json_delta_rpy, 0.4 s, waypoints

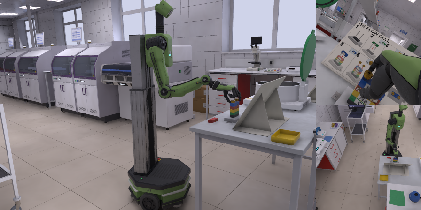R 619 -227 121, 45 0 -90, 88 -19 44, 28, tips 15 17 124, 15 76 125, 6 44 74, -10 40 66. Base. Camera 729 -1861 456, -35 91 -22, 94 35 -4

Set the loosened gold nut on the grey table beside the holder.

{"arm": {"position": {"x": 7.7, "y": 1.9, "z": 13.0}, "rotation": {"roll": -0.2, "pitch": 21.0, "yaw": -1.8}, "grip": 0.20, "thumb": {"thumb_x": 0.2, "thumb_y": 6.8, "thumb_z": -0.4}, "index": {"index_x": 0.0, "index_y": -6.6, "index_z": -0.5}, "middle": {"middle_x": -0.2, "middle_y": 0.1, "middle_z": -0.1}, "ring": {"ring_x": 0.0, "ring_y": 0.3, "ring_z": -0.1}}, "base": {"forward": -0.1, "left": 0.0, "turn_left": 0.0}}
